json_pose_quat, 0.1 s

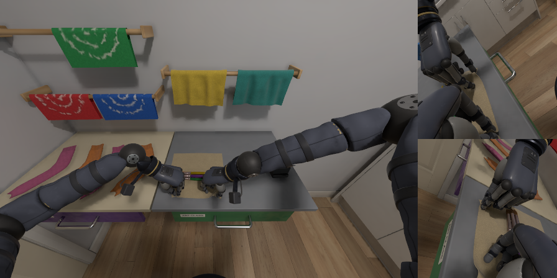R 423 -12 815, 0 1 -100, 35 94 1, 18, tips 15 23 124, 15 70 125, 6 43 74, -10 40 66, -22 39 60. L 421 124 816, 0 -2 -100, 0 100 -2, 0, tips 14 -39 125, 16 -52 126, 7 -45 63, -10 -43 56, -22 -41 51. Base. Head 0 39. Camera 136 0 1316, 78 0 -63, 0 -100 0
{"right": {"position": [0.423, -0.012, 0.815], "rotation": [0.000, 0.175, 0.984, 0.004], "gripper": 0.018, "thumb": [0.015, 0.023, 0.124], "index": [0.015, 0.070, 0.125], "middle": [0.006, 0.043, 0.074], "ring": [-0.010, 0.040, 0.066], "little": [-0.022, 0.039, 0.060]}, "left": {"position": [0.421, 0.124, 0.816], "rotation": [0.001, 0.002, 1.000, -0.010], "gripper": 0.000, "thumb": [0.014, -0.039, 0.125], "index": [0.016, -0.052, 0.126], "middle": [0.007, -0.045, 0.063], "ring": [-0.010, -0.043, 0.056], "little": [-0.022, -0.041, 0.051]}, "base": [0.000, 0.000, 0.000], "head": [-0.001, 0.681]}

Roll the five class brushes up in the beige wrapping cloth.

{"right": {"position": [0.423, -0.011, 0.814], "rotation": [0.000, 0.176, 0.984, 0.004], "gripper": 0.020, "thumb": [0.014, 0.021, 0.125], "little": [-0.021, 0.039, 0.059]}, "left": {"position": [0.421, 0.124, 0.815], "thumb": [0.017, -0.059, 0.117], "index": [0.019, -0.034, 0.118], "little": [-0.021, -0.041, 0.051]}}
